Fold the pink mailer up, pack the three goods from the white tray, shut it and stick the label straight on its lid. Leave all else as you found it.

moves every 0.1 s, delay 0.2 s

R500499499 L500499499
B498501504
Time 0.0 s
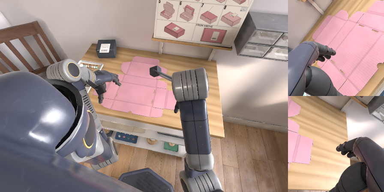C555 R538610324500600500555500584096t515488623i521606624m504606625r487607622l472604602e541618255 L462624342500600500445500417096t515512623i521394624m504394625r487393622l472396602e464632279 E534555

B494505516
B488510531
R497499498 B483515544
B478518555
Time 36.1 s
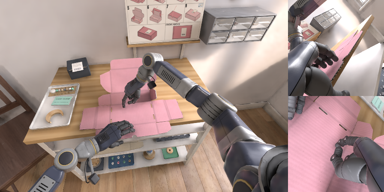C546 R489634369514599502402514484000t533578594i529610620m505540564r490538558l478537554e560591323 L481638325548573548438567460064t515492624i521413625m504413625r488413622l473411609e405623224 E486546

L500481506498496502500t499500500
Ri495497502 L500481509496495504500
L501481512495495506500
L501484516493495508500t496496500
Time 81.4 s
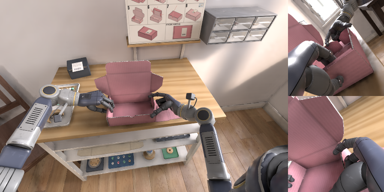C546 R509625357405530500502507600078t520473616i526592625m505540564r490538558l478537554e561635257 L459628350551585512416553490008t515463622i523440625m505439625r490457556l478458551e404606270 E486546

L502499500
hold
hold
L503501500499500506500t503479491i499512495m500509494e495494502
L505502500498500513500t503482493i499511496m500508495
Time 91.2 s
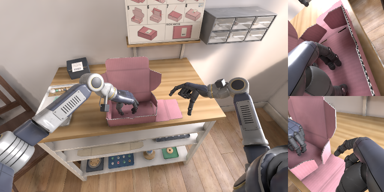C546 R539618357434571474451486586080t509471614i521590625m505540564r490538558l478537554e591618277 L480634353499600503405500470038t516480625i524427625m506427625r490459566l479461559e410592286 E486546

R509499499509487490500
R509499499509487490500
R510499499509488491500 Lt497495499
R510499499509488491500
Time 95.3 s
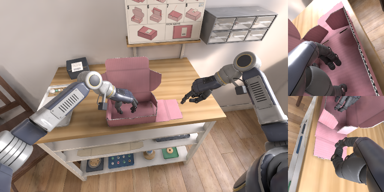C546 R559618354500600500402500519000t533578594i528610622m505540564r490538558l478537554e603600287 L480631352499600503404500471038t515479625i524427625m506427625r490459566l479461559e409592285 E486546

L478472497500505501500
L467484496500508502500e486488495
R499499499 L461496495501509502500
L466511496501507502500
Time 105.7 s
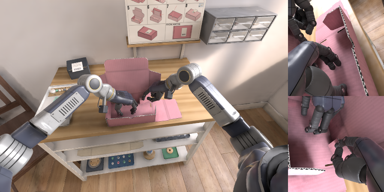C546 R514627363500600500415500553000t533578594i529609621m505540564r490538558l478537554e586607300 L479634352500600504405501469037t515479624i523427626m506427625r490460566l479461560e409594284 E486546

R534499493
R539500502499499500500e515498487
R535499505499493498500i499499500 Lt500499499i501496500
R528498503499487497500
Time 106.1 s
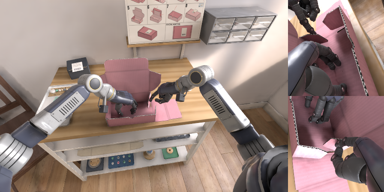C546 R526627360500600501415499553000t533578594i529611621m505540564r490538558l478537554e590609294 L479634352499600504405500469036t515479625i523427626m506427625r490460566l479461560e409593284 E486546

R523496501498484497500 Lt500499499
R523496500498483496500
R524496501499483496500
R527497501499484496500
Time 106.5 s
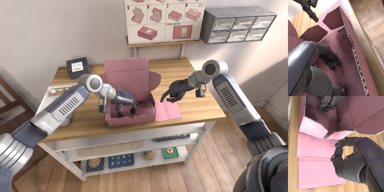C546 R539625361504600499406504535000t533578594i528610621m505540564r490538558l478537554e595605293 L479634352499600504405500469037t515479624i524427625m506427625r490460566l479461560e409593284 E486546

R535499503499488495500
R541502505498492494500e510484502
R536509505498496491500e508486502 Lt499499501
R525516504498499488500e504491503 Li501496501
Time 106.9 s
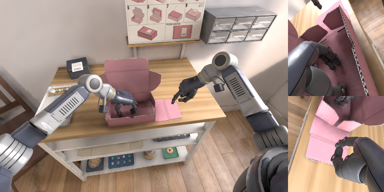C546 R553625362511599499402511514000t533578594i528610621m505540564r490538558l478537554e598599296 L479634352499600504405500469037t515479624i524427625m506427625r490460566l479461560e409593284 E486546

R512512502499500491500
hold
Li500497501
R499500499 Lt499500500
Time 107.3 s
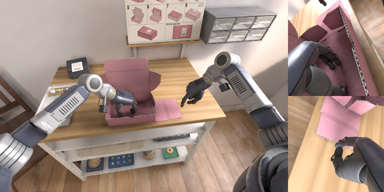C546 R563629364524597497404524511000t533578594i528610621m505540564r490538558l478537554e600594297 L479634352499600504405500469037t515479625i524427625m506427625r490460566l479461560e409593284 E486546

R499501499
R498506500
R497510500
R493508499
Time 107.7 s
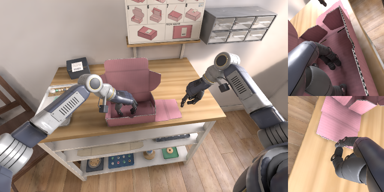C546 R563630364524597497404524512000t533578594i528610621m505540564r490538558l478537554e600594297 L479634352499600504405500469037t515480625i524427625m506427625r490460566l479461560e409593284 E486546

R490503498
R493502498500500503500
R498504499501500507500 Li501496501
R501507499502500512500i502504499
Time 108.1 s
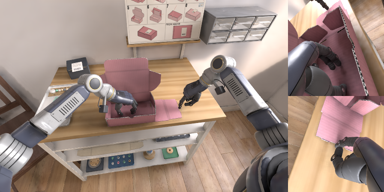C546 R560632363523597497403523512000t533578594i528607622m505540564r490538558l478537554e599596297 L479634352499600504405500469037t515480625i524427625m506427625r490460566l479461560e409593284 E486546

R502509499502500516500i502505498
R502510499502500518500
R501510499502500518500 Li500495501
R500509499502500518500i502507497
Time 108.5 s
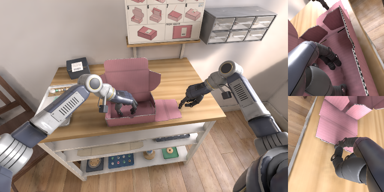C546 R560636363503600500401503512000t533578594i528606623m505540564r490538558l478537554e599601292 L479634352499600504405500469037t515480625i524428626m506427625r490460566l479461560e409593284 E486546

R499508499503500518500 Lt500499499
R498506499503500517500i502508497e495509494
R497504499502500516500i502510497
R496501499502500514500i502511496 Lt500499500i501494501
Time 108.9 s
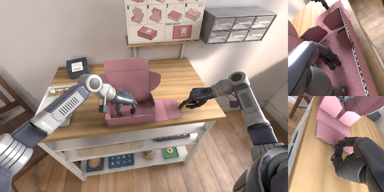C546 R560639363475597504404475512000t533578594i528605623m505540564r490538558l478537554e596608288 L479634352499600504405501469037t515480624i523428625m506427625r490460566l479461560e408593284 E486546

R494499499501499512500i502512496 Li501493501
R492498499501499510500
R490498499501500507500i502512495
R492497499501500504500i501507496 Li501493501
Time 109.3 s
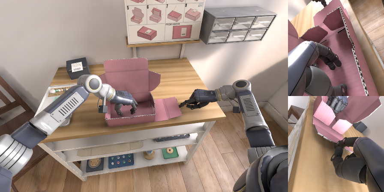C546 R558640363456590505411456511000t533578594i529610622m505540564r490538558l478537554e594610287 L479634352500600504405501469036t515479624i524428625m506427625r490460566l479461560e408594284 E486546

R494496499501500503500
R496497499i500503498 Lt500501501
Ri500499501
R498500499i500497502
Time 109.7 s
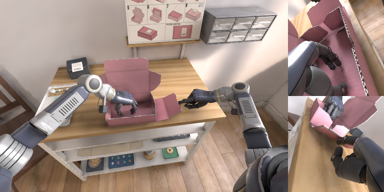C546 R555638363450587507414450511000t533578594i530619617m505540564r490538558l478537554e592612286 L479634352500600504405501469036t515478624i524427625m506427625r490460566l479461560e408594284 E486546

Ri500496502 Lt499502501
hold
Ri500499500
Ri500498500 Lt499503500i500493500
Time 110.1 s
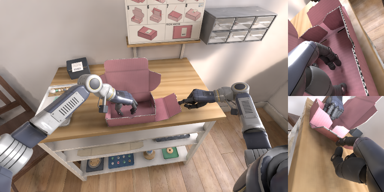C546 R555638363450587507414450511000t533578594i529614620m505540564r490538558l478537554e592613286 L479634352499600504405500469036t515478625i524427626m506427625r490460566l479461560e409593284 E486546

R495496499499500497500i500497501
R485487499499500492500i500497501
R477481498499499488500 Lt500503500
R472478497498497485500e506489509 Li501495501
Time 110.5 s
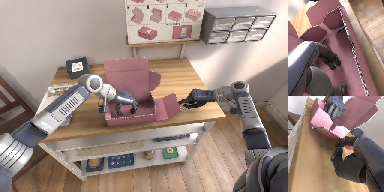C546 R553637363453588506412453511000t533578594i529610621m505540564r490538558l478537554e592613286 L479634352499600503405500469037t515479624i524426625m506427625r490460566l479461560e408593284 E486546

R471476498499495484500
R475474500501493486500 Lt500503501
R476472501502492487500i500502499 Lt500499500i500498500m500501499
R474470501503490488500 Lt500494499i500502500m500503499r500500498l500500498
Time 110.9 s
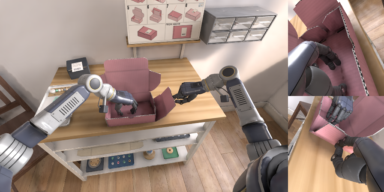C546 R542626362476597503403476504000t533578594i529608622m505540564r490538558l478537554e594606293 L479634352499600504405500469037t515479624i524426625m506427625r490460566l479461560e409593284 E486546

R472472501504491490500 Lt501491499i499504500m500505499r500500497l501500497
R472477499505493493500e495481520 Lt501490498r500500497
R478485498504496497500 Lt501491499r500500497l501499497
R489493499502498499500 Lt500498500m500499500r500500497
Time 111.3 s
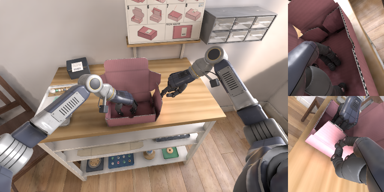C546 R532615362491599505401491492000t533578594i529608622m505540564r490538558l478537554e593598302 L480634352499600504405500469032t515476624i524426625m506431624r490460563l479461557e409593284 E486546

Lt499509502i501499501m500495501r500500502l500500503
Lt499510502r500501503
R499500499 Lt499512502
Rt500499502i500500501 Lt499512502i501498501r500500502
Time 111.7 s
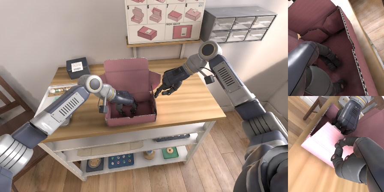C546 R528612362492599508401493489000t533578594i529609621m505540564r490538558l478537554e592595305 L480634352500600504405502469027t516471623i523428625m506429625r490460563l479461557e409594284 E486546

Rt499486515i498500501m500498510r500500501 Lt499513501
Rt495462528i497498502m500508538r500500502l500500501 Lt499513501
Rt489426528i497497502m500536556r500501505l501501503 Lt499513501i501497500r500499501
Rt487430516i497501500m502559548 Lt499510501
Rt488454503i497499501m503552524r500502505l501501504
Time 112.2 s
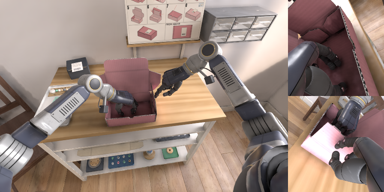C546 R528612362492599508401493489000t531565609i527607623m504538578r490538559l478537554e592595305 L480634352500600504405501469036t515478624i524428625m506427625r490460565l479461559e409594284 E486546

Rt492475496m499528505l500501503 Li500497501
Rt496487496m500516499l500500501
Rt498492498r500501501l500501501
Ri500501500m500508499
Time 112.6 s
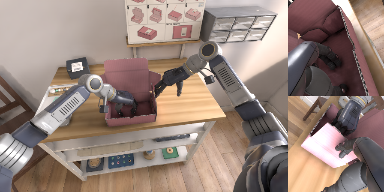C546 R528612362492599508401493489090t517496625i524605625m507597626r490539565l479539559e592595305 L480634352499600504405500469037t515480624i524428625m506427625r490460566l479461559e409593284 E486546

hold
Rm500504500 Lt499507501
Lt500506501i500496501
hold
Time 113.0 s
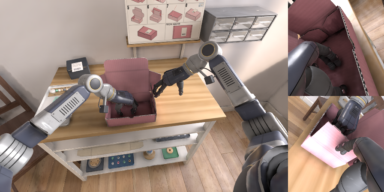C546 R528612362492599508401493489096t515488623i523605625m507606625r490540566l478539560e592595305 L480634352499600504405501469039t515481624i524428625m506427625r490460566l479461559e409593284 E486546

Lt500505501
Rm499501499
Rm499500499 Li501496500
hold
Lt500505500
Rt500503501i500499500m500499500
R492499494500501500500t500514501i500491500m500490500 Lt500504500
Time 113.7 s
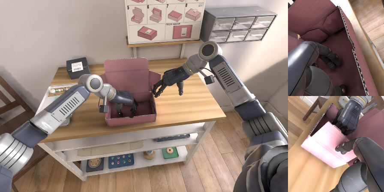C546 R528612362492599508401493489096t515488623i523604625m506607625r490540566l478539560e592595305 L480634352499600504405500469039t515480625i524426625m506427625r490460566l479461559e409593284 E486546

R481498486t500516501i500489500m500487500
R479499486500501500500t500513500i501491499m501488500 Li500498501
R485501493t500511500i501490500m501488500
R490502497t500507500i500489500m501489500 Lt500503501
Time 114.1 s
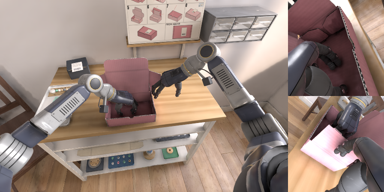C546 R524612359492599508401493490081t515500625i523595626m506597625r490540566l478539560e591596305 L480634352499600504405500469039t515481624i524426625m506427625r490460566l479461559e409593284 E486546

R491503498t500507500i500495500m500495500
R491504499i500496500m500497500
R492504499t500505500m500499500l501500499
R492505499t500512499i499494500m500495500r500500498l501500498 Lt500502500i500499500
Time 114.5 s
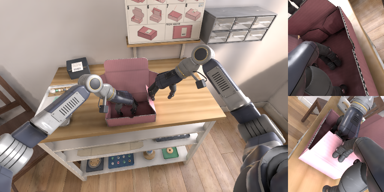C546 R518613357492599508401492490057t515511624i524584625m506582625r490540566l478539560e589598305 L480634352499600504405500469039t515481625i524426626m506427625r490460566l479461559e409593284 E486546

R491507499t501519497i499491499m500491498r500500497l501500497
R491508499t500496500i500501500m500502501r500500501l500500501 Lt501502500
R492509499i501506500r500500502
R493509499i501510501m500508502l500500502e499501500
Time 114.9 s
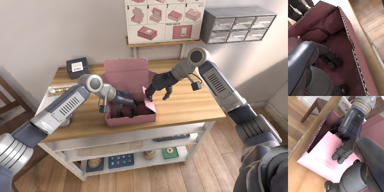C546 R516615357492599508401492490039t515523623i523576625m506576624r490540564l479539558e588599306 L480634352499600504405500469039t515481624i524426625m506427625r490460566l479461559e409593284 E486546

R493509499i501510501 Lt501501501i500500501
R493508499i501510501
R493508499i501508500m500500499
R493507499m500499499 Lt501501500
